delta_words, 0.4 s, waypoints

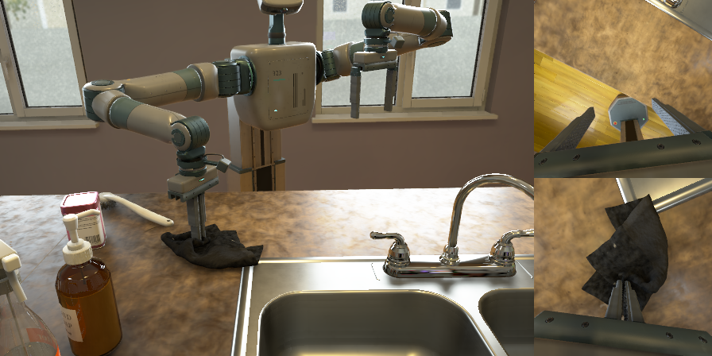R -184 508 916, -1 100 -1, -52 -1 -85, 5. L 299 276 1213, 0 100 0, -82 0 -57, 128. Camera 1541, -1 37 93, 100 3 0

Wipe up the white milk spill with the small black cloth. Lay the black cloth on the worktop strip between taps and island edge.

R left 48 down 2 away 29 tipright 1 close 5 L up 1 away 1 tipaway 0
